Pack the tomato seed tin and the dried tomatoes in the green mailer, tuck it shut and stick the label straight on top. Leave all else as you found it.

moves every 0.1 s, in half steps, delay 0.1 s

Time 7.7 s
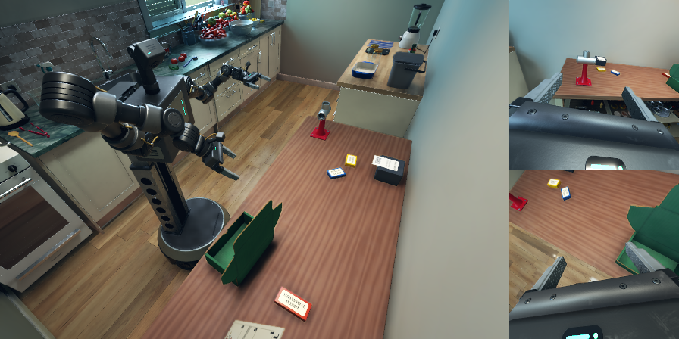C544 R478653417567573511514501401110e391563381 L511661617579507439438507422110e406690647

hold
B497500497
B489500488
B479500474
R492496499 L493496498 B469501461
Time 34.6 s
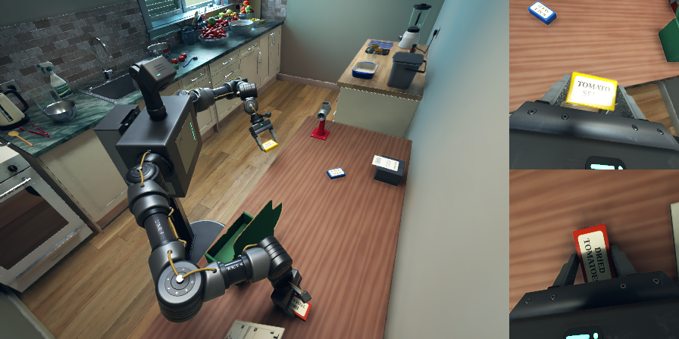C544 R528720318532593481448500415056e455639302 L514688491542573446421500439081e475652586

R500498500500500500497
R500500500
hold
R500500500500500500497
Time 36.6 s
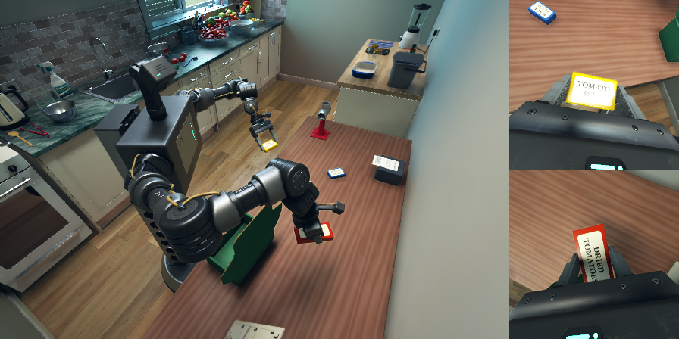C544 R544662358533593513519506402052e467599321 L514688491542573446421500439081e475652586

R494390596496444495500e502426556
R486394592496444495500e495424556
R478402591495446494500e492432553
R476424575496456495500e494452542
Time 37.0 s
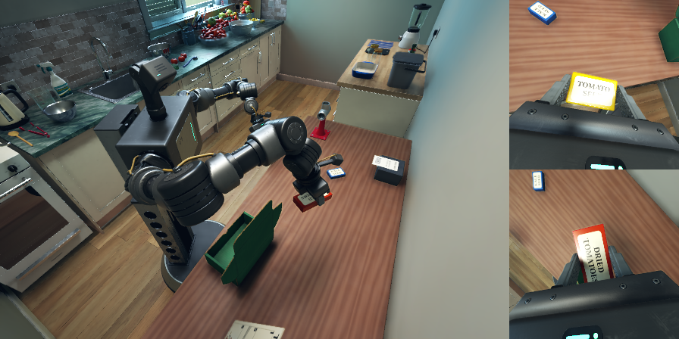C544 R542641377530593522555502417052e467584332 L514688491542573446421500439081e475652586

R481448552498468497500
R490470527499480498500
R497490510
hold
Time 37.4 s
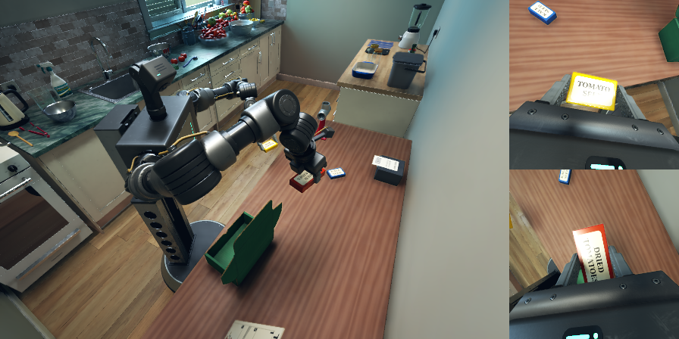C544 R539634385527593525568500427052e466580336 L514688491542573446421500439081e475652586

hold
hold
hold
B497500493
B491500481
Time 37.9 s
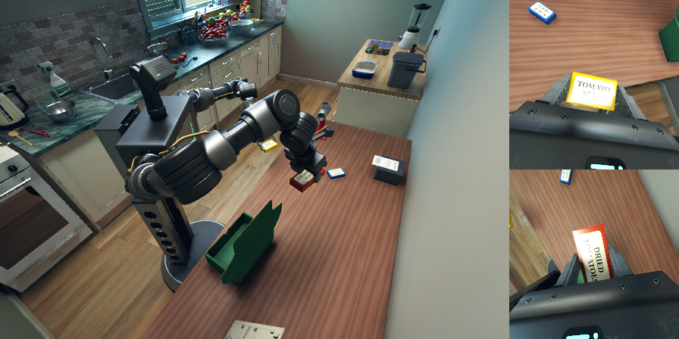C544 R539634384527593525567500426052e465580336 L514688491541573445420500440081e475652586

R495498496 L498498497 B485500466
B480501453
B475501442
R495496496 L498498497 B472502435
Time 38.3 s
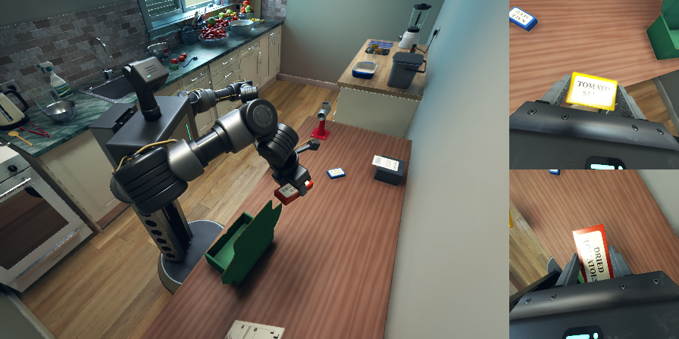C544 R520634366531593521557500418052e441580328 L510688475534573440413500451081e484652575

B469502430
R497496500 B468502427
L498498501 B467502426
B468502427
